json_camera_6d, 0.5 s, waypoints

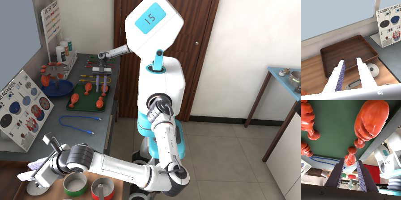R -345 -65 1595, 0 96 -28, 99 3 12, 36. L -403 236 754, -82 29 49, 29 -53 80, 35. Base. Camera 1793, 10 -81 -58
{"right": {"position": [-0.345, -0.065, 1.595], "rotation": [-0.126, 0.281, 0.952, 0.992, 0.034, 0.121], "gripper": 0.036}, "left": {"position": [-0.403, 0.236, 0.754], "rotation": [-0.494, -0.796, -0.349, 0.288, -0.529, 0.798], "gripper": 0.035}, "base": [0.000, 0.000, 0.000]}

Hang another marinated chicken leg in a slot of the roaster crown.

{"right": {"position": [-0.347, -0.019, 1.611], "rotation": [-0.115, 0.282, 0.952, 0.993, 0.043, 0.107], "gripper": 0.036}, "left": {"position": [-0.403, 0.236, 0.754], "rotation": [-0.494, -0.796, -0.349, 0.288, -0.529, 0.798], "gripper": 0.035}, "base": [0.000, 0.000, 0.001]}
